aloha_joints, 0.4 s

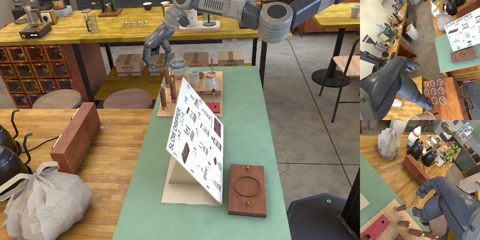R joints -9 77 68 51 -43 -69 -39, 703 -333 1128, 0 0 -100, 100 -3 0, 31, tips 15 24 124, 24 70 125, 7 70 125, -10 41 66, -22 39 59. L joints 92 94 -42 110 98 -98 21, 362 368 1349, 0 0 -100, -100 0 0, 96, tips 15 12 123, 21 -106 124, 4 -106 125, -13 -107 122, -28 -104 102. Torso joints 737. Base. Camera 827 661 1613, -14 -79 -60, -97 24 -8
[1.612, 1.635, -0.738, 1.919, 1.708, -1.717, 0.373, 1.00, 0.015, 0.012, 0.123, 0.021, -0.106, 0.124, 0.004, -0.106, 0.125, -0.013, -0.107, 0.122, -0.028, -0.104, 0.102, -0.152, 1.350, 1.190, 0.897, -0.757, -1.202, -0.687, 0.32, 0.015, 0.024, 0.124, 0.024, 0.070, 0.125, 0.007, 0.070, 0.125, -0.010, 0.041, 0.066, -0.022, 0.039, 0.059, 0.737, 0.000, 0.000, 0.000]

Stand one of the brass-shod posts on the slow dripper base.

[1.612, 1.635, -0.738, 1.919, 1.709, -1.718, 0.373, 1.00, 0.015, 0.012, 0.123, 0.021, -0.106, 0.124, 0.004, -0.106, 0.125, -0.013, -0.107, 0.122, -0.028, -0.104, 0.102, -0.137, 1.264, 1.218, 0.858, -0.700, -1.107, -0.717, 0.32, 0.015, 0.024, 0.124, 0.024, 0.069, 0.125, 0.006, 0.069, 0.125, -0.010, 0.041, 0.066, -0.022, 0.039, 0.059, 0.737, 0.000, 0.000, 0.000]
